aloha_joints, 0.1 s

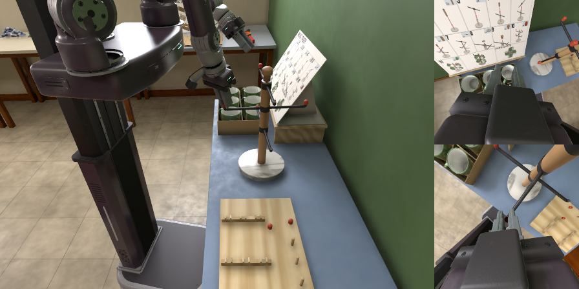R joints -50 10 71 87 -27 -7 18, 280 88 278, 17 27 -95, 85 -52 0, 12. L joints 71 29 35 110 -92 -45 9, 308 433 352, 68 -18 -71, -25 -97 1, 26. Torso joints 935. Base. Camera 446 -699 686, -20 79 -58, 97 22 -4
[1.245, 0.510, 0.606, 1.919, -1.614, -0.785, 0.162, 0.28, -0.865, 0.166, 1.241, 1.514, -0.463, -0.114, 0.313, 0.13, 0.935, 0.000, 0.000, 0.000]

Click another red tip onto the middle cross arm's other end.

[1.244, 0.510, 0.604, 1.918, -1.616, -0.785, 0.166, 0.28, -0.865, 0.183, 1.252, 1.494, -0.458, -0.118, 0.308, 0.00, 0.934, 0.000, 0.000, 0.000]
